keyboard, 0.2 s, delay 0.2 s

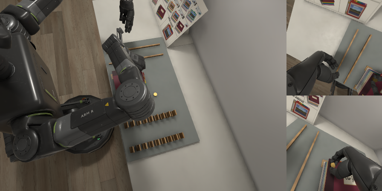R 28 712 400, -1 100 1, 100 1 -3, 10, tips 14 33 124, 24 59 125, 6 59 125, -10 42 56, -22 42 51. L -27 646 592, -15 67 -72, -16 -74 -65, 15, tips 15 -32 125, 24 -62 126, 6 -62 126, -10 -41 66, -21 -40 59. Base. Camera 1592, 9 94 32, 100 -9 0

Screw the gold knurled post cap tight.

R> e7 x10 L> x1
